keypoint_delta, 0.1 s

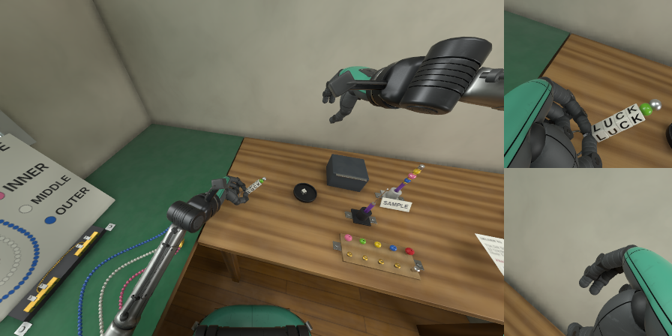R 196 196 392, -3 89 45, -4 -45 89, 42, tips 15 19 124, 24 75 125, 7 75 125, -10 41 66, -22 40 59. L -15 450 321, 75 63 20, 26 -1 -96, 0, tips 18 -36 107, 19 -55 108, 7 -45 64, -10 -43 57, -22 -41 52. Base. Head 0 38. Camera 1281, 0 72 69, 100 0 0

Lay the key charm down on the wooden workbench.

R500500500500498503500502495t500500500m500500500r500500500l500499499 L517492509463538488463538488t501494497i501506496m500500499r500500499l500500499 B500500500
